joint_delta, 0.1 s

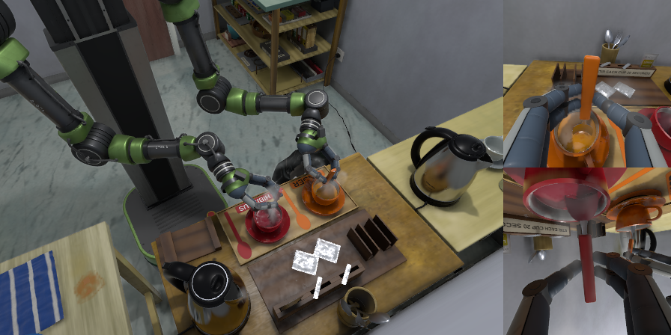R joints -54 9 88 -68 -59 -32, 550 219 144, 72 61 -34, -65 76 -1, 11, tips 0 -14 145, 12 15 146, -12 14 147. L joints 43 4 96 74 -97 22, 572 392 146, 92 -16 -37, -17 -98 -1, 11, tips 0 15 146, 12 -14 146, -12 -14 146. Torso joints 576. Base. Camera 895 -50 865, -52 30 -80, 53 85 -3

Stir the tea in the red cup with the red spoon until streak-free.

R523509490508521491489t500515494i500487495m500486494 L485524471498515499489t500484493i500513495m500512495 B500500500
